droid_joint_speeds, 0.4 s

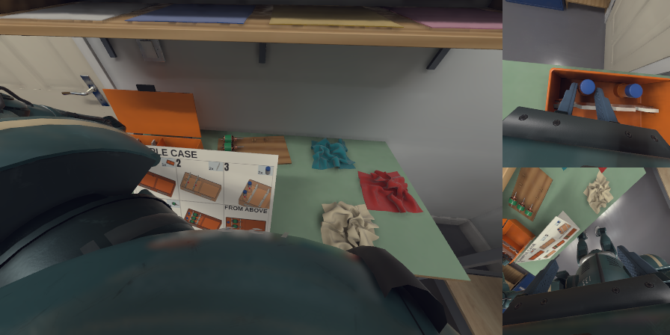R joints 159 4 -106 72 -22 105 -113, 287 24 602, 0 0 -100, 0 -100 0, 110. L joints 78 95 -125 66 72 -47 101, 162 798 46, -20 48 -86, 93 37 -1, 33. Torso joints 470. Base. Head 35 50. Camera 92 44 573, 53 37 -77, 58 -82 0

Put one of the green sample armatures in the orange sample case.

[0.00, 0.00, 0.00, 0.00, 0.00, 0.00, 0.00, 0.00, 0.04, 0.09, 0.12, 0.09, -0.09, -0.13, -0.03, 0.70, 0.000, 0.000, 0.000, 0.000, 0.00, 0.00]
